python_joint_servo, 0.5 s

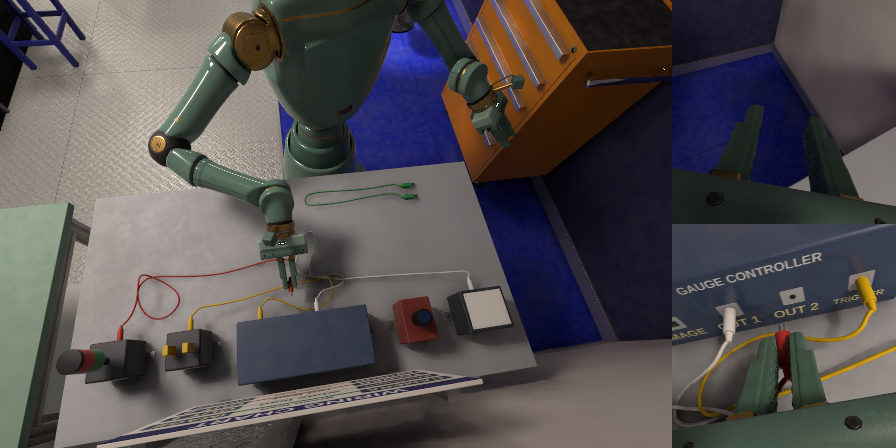R joints 30 65 -34 116 32 -76 -84, 561 -431 76, 78 -32 -54, -39 -92 -2, 11. L joints 48 30 -37 126 56 -146 -61, 551 263 171, 72 39 -57, 49 -87 2, 33. Torso joints 275. Base. Camera 744 -452 840, -31 24 -92, 54 84 4
right.servo_j([0.519, 1.137, -0.594, 2.019, 0.553, -1.329, -1.470])
right.gripper.move(0.011)
left.servo_j([0.843, 0.529, -0.647, 2.191, 0.980, -2.548, -1.064])
left.gripper.move(0.033)
torso.move(0.275)
base.move(0.000, 0.000, 0.000)

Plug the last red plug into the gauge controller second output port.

right.servo_j([0.592, 1.072, -0.623, 1.894, 0.588, -1.306, -1.562])
right.gripper.move(0.000)
left.servo_j([0.843, 0.529, -0.647, 2.191, 0.980, -2.547, -1.064])
